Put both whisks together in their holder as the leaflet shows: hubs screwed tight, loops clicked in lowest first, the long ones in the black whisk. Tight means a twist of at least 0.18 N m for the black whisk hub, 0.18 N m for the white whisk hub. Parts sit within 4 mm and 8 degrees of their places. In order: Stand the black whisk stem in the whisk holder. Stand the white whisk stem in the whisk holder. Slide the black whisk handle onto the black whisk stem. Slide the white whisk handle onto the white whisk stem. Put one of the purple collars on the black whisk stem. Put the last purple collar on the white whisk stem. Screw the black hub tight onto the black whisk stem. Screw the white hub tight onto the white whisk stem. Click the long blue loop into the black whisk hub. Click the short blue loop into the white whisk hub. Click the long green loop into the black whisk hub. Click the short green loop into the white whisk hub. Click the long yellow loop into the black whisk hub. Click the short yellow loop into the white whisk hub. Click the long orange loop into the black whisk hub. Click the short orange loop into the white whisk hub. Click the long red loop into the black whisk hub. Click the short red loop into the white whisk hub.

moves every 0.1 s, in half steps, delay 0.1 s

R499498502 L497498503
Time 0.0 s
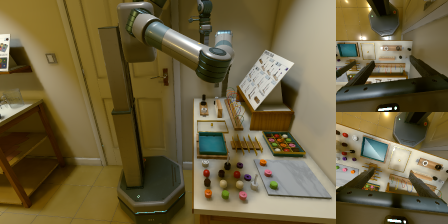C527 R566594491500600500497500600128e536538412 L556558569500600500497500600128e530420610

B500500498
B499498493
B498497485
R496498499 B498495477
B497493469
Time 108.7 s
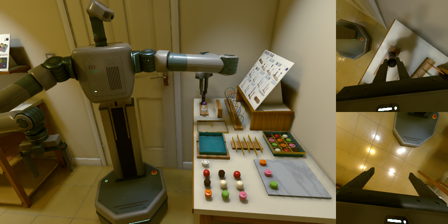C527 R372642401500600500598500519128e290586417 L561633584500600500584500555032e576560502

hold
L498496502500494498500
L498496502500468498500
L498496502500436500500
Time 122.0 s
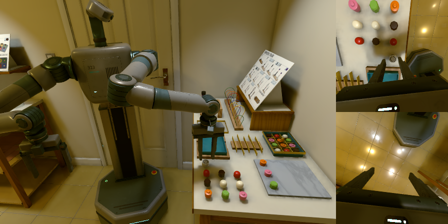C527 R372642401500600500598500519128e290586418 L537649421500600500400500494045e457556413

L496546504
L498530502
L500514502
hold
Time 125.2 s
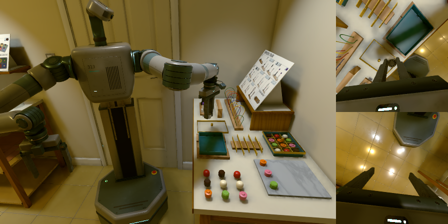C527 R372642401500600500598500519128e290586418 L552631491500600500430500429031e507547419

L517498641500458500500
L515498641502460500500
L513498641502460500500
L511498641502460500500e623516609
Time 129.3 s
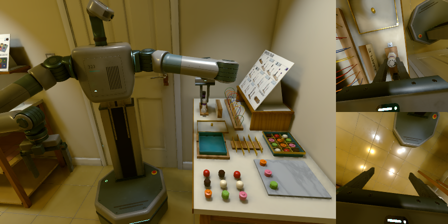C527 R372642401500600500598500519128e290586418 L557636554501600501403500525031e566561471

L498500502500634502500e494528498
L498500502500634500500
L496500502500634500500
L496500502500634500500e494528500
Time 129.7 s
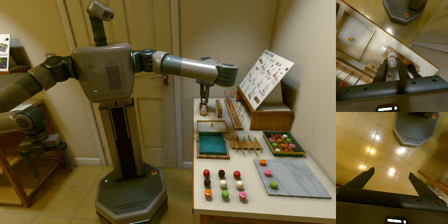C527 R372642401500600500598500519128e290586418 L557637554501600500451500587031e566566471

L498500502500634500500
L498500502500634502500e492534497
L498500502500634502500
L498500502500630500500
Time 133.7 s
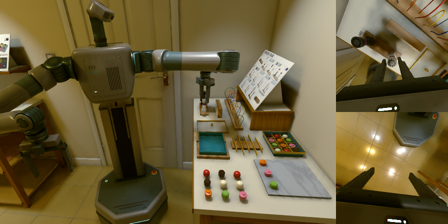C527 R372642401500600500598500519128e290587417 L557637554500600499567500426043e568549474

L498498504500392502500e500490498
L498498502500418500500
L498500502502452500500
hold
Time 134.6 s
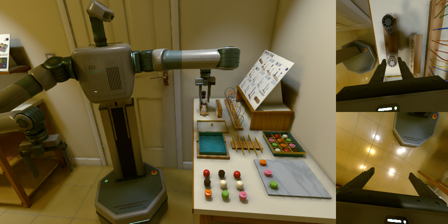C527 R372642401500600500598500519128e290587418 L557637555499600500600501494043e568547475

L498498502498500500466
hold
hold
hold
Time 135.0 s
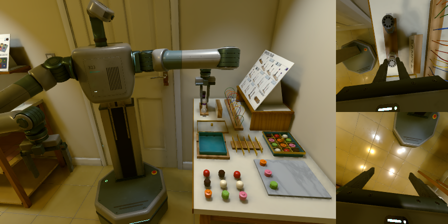C527 R372642401500600500598500519128e290587418 L557637555499600499600501494030e568546475

hold
hold
L498496500
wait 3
L498498500500532500500
L498500500500566500500
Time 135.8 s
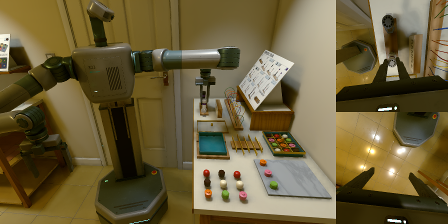C527 R372642401500600500598500519128e290587418 L557636555499600499600501494030e568546475

L498500500500602500500
L498500500498618500500e499518492
L498500500498628500500
L498500500498632500500
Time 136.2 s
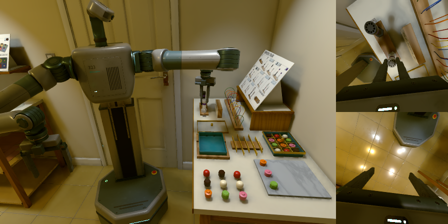C527 R372642401500600500598500519128e290586418 L557637555499600500585501447030e568548474

L498500498498634500500
L498498498498634500500e497520492
L498498498498634500500
L498498498498634500500e496524496
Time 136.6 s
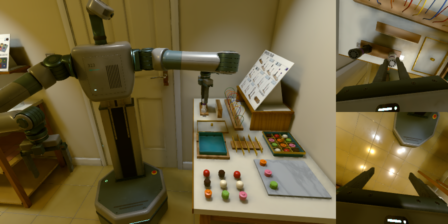C527 R372642401500600500598500519128e290585418 L557637555499600501521501402030e567551472

L496498498498634500500
L496498500496634502500e498522494
L496498500498634502500
L496498500498634502500
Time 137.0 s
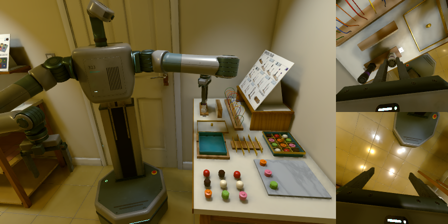C527 R372642401500600500598500519128e290587418 L557637554500600502444502417030e566555471

L496498500498634502500e496526496
L496498498498634502500
L496498500498636502500
L496498500498636502500
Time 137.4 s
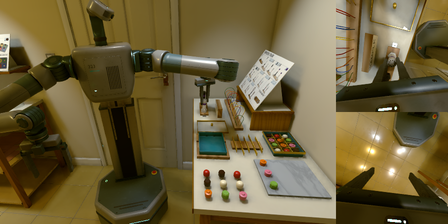C527 R372642401500600500598500519128e290586418 L557637554501600501401501483030e566560471

L496498500498634502500e496528496
L496498500500634502500
L496498502500634502500
L496498502500634500500
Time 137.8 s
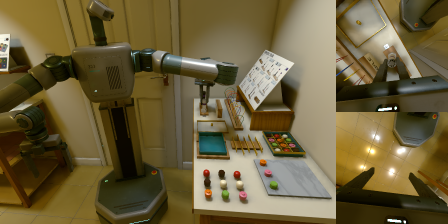C527 R372642401500600500598500519128e290586418 L557637554501600500420501560030e566564471

L496498502500634500500e494530500
L498498502500634500500
L498498502500634502500
L498498502500634502500e492532499
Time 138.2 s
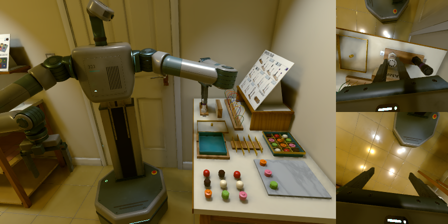C527 R372642401500600500598500519128e290586418 L557637554501600500488500599030e565569471

L498500502498634500500
L498500502498630500500
L498498500498610500500
L498498500500582500500
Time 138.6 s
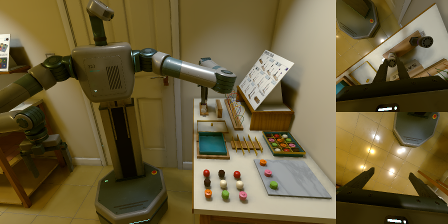C527 R372642401500600500598500519128e290586418 L557637555500600499563501577030e564574471

L498498500498548500500
L498498500498522500512
hold
L498496502498494500500
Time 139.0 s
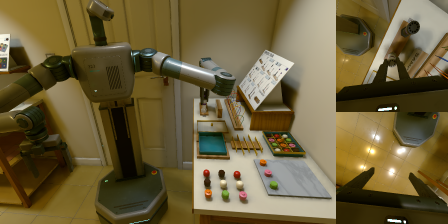C527 R372642401500600500598500519128e290586418 L557637554499600500588501548041e564576471

L498496502500468500500e500496500
L498498502500436500500
L498498502500402500500
L498498502500382500500e504474494
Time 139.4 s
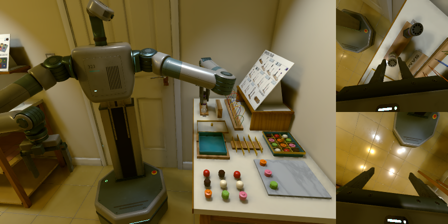C527 R372642401500600500598500519128e290586418 L557637554499600499579501561042e564575471

L498498502500370500500
L498498502502368500500
L498498500502366500500e499476490
L498498500500366500500
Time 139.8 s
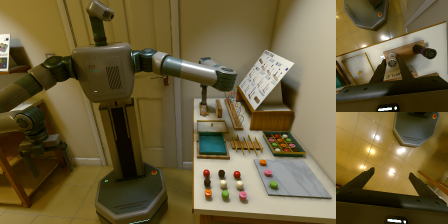C527 R372642401500600500598500519128e290586418 L557637554500600499517501599042e565570471

L498498500500366500500
L500498502500366500500e502472496
L500498502500366500500
L498500502500366500500e500480494
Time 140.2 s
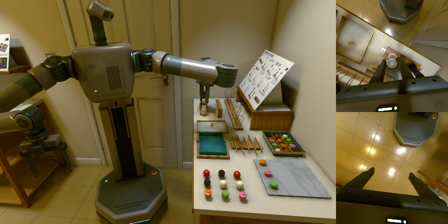C527 R372642401500600500598500519128e290586418 L557637554500600500440500580042e565565471

L498498502500366500500
L498498500500366500500
L500498502500366500500
L500498502500366500500e500480496
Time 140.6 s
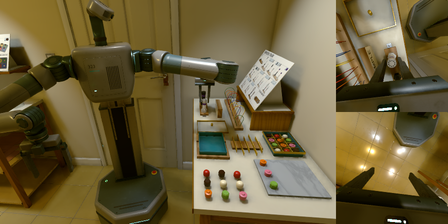C527 R372642401500600500598500519128e290586418 L557637554500600500401500512042e566561471

L500498502500366500500
L500498502500366500500
L498500502500366500500
L498498504500366500500e502480498
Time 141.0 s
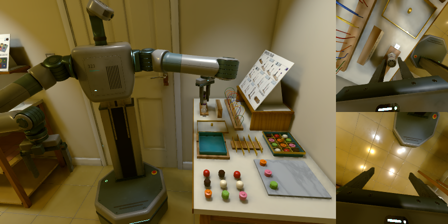C527 R372642401500600500598500519128e290586418 L557637554499600500423500436042e567557472

L498498502500366500500
L498498502502366500500
L498498500500366500500e500482502
L498498502500366500500
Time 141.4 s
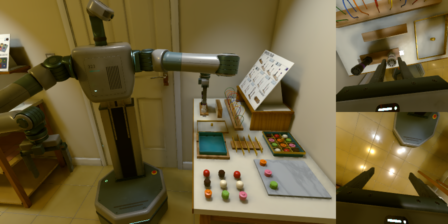C527 R372642401500600500598500519128e290586418 L557637554499600500493500400042e567553473

L498498502500366500500
L498498504500366500500
L498498502500368500500e500482498
L498498504500370502500
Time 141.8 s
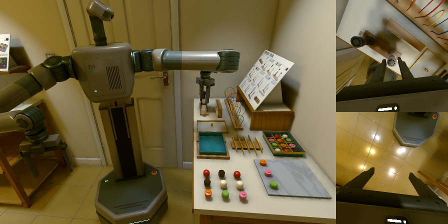C527 R372642401500600500598500519128e290586418 L557637554499600499567500426042e568549474

L498498502500392502500
L498500502500418500500
L498500502502452500500
hold
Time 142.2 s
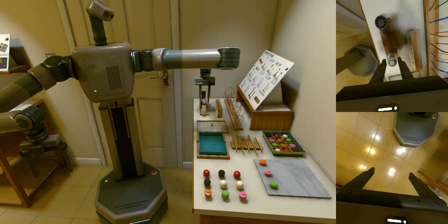C527 R372642401500600500598500519128e290586418 L557637554499600499599501484042e568546475

hold
hold
hold
L498498502498500500460
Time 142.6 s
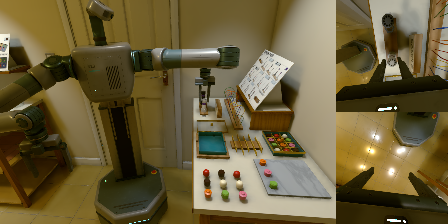C527 R372642401500600500598500519128e290586418 L557637554499600500600501494042e568546475

L498498502498500500460
L498498502500500500463
hold
hold
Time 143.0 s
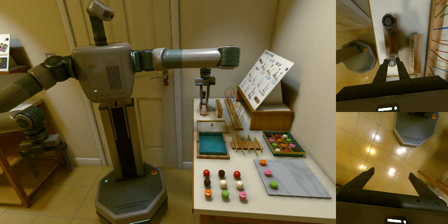C527 R372642401500600500598500519128e290586418 L557637554499600499600501494030e568546475

hold
hold
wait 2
L500498502500532500500
L500500502500566500500e496514494
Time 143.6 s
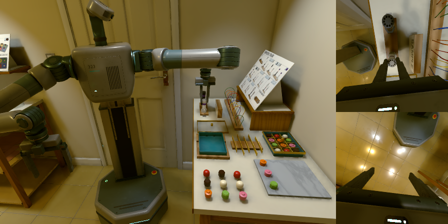C527 R372642401500600500598500519128e290586418 L557637554499600499600501494030e568546475

L500500500500600498500
L500500500498618498500
L500500500498630498500e497522492
L500500500498634500500
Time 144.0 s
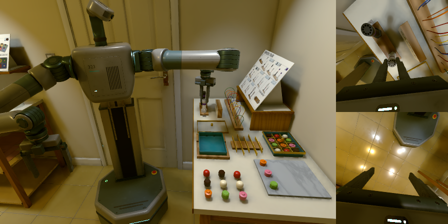C527 R372642401500600500598500519128e290586418 L557637555499600500579501439030e568548474

L500500500498634498500
L500500498498634500500
L498500498496634500500e497524492
L498500498496634500500
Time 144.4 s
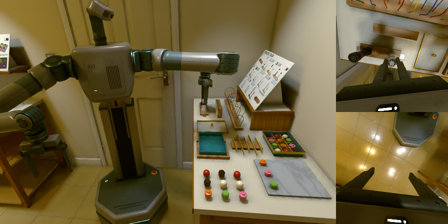C527 R372642401500600500598500519128e290586418 L557637555499600501511502401030e567552472

L498500498496634500500
L498500498496634500500
L496500498496634502500e498522498
L496500498496634502500
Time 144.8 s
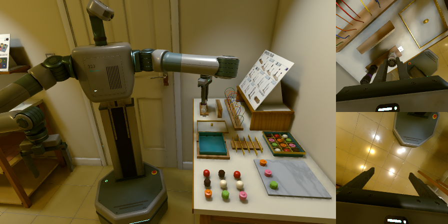C527 R372642401500600500598500519128e290586418 L558637555500600502436501424030e566556471

L496500498498634502500
L496500498498634502500e496524498
L494500498498634502500
L494500500498634502500
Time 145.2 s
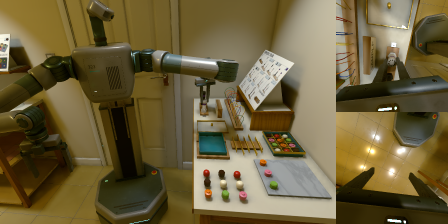C527 R372642401500600500598500519128e290586418 L558637554501600501400501494030e566560471

L494500500498634502500e496528498
L496500500498634502500
L496500502500634502500
L496500502500634502500
